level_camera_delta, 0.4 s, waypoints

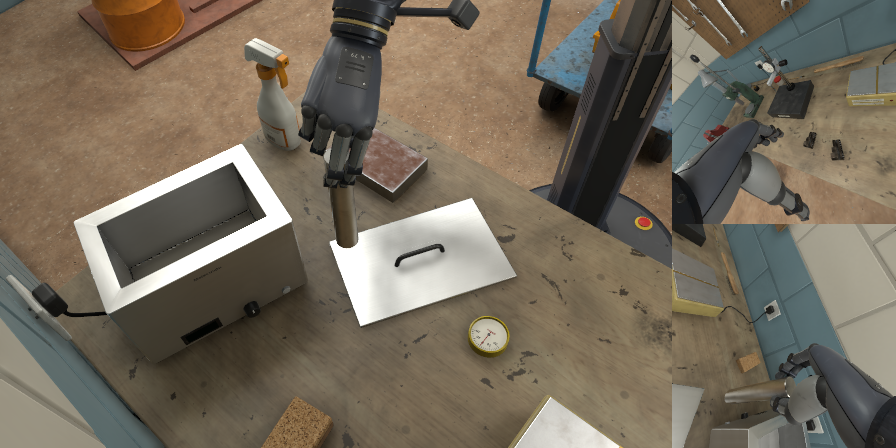R -44 502 439, -32 94 -10, -7 -13 -99, 22, tips 16 27 124, 24 64 125, 7 64 125, -10 43 56, -22 42 51. L 560 489 355, 0 100 0, -5 0 100, 96, tips 15 12 123, 21 -106 124, 4 -106 125, -13 -107 122, -28 -104 102. Camera 827, -8 81 58, 100 9 0

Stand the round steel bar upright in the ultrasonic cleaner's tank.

R359460527500513501485t502531487i497484494m499484493r500500500l501500500 L502499501500500500500
